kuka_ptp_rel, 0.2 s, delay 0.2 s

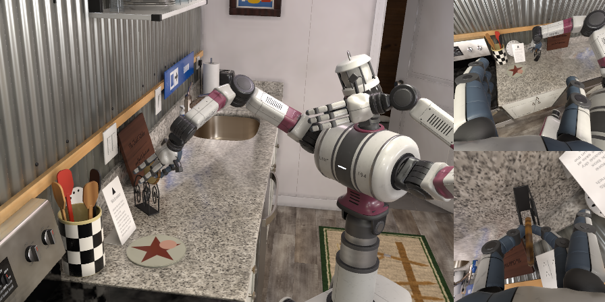R joints 138 41 32 82 -85 -74 28, 623 -485 1088, 18 -47 -86, 98 5 17, 5, tips 0 -13 144, 23 84 143, 0 9 146, -23 87 141. L joints 138 61 101 120 124 50 -81, 402 82 1424, 44 -83 -35, -89 -44 -7, 126, tips 0 76 145, 23 -74 147, 0 -74 147, -23 -74 147. Torso joints 219. Camera 1446 1021 1819, -56 -75 -35, -80 59 3

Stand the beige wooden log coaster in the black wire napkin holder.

R: PTP_REL {A1 -3.28, A2 -0.19, A3 -1.03, A4 -0.19, A5 -1.54, A6 3.35, A7 2.12}
R: GRIP(0.0)
L: PTP_REL {A1 0.00, A2 0.09, A3 0.06, A4 -0.03, A5 0.09, A6 0.07, A7 -0.10}
